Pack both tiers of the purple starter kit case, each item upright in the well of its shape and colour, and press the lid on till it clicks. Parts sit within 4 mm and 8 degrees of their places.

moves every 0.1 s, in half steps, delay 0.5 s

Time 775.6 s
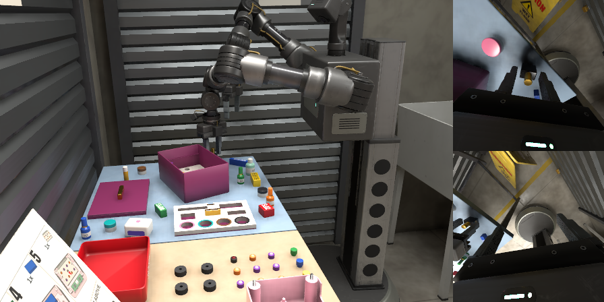C519 R504604662500600500537500593110e523502713 L485631611501600500576499564045e505538558

hold
hold
L500486500
L501468498
L500440496
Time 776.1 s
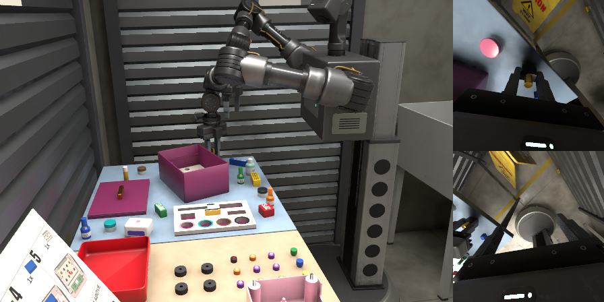C519 R504604662500600500537500593110e523502713 L485632611500600500577500564031e505539559

L498418489503502499500
L489404474504504500500
L482408458506506499500
L475422436508508498500
L468440420510510499500
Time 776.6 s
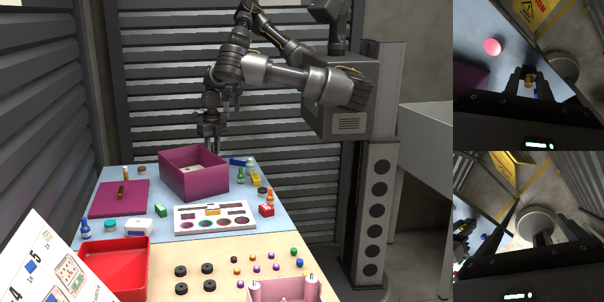C519 R504604662500600500537500593110e523502713 L485630611500600500576500564031e505537558

L463460407512510500500e521476411
L460478403512512500500
L461498401512512500500
L462516404512512500500
L468546417510510499500
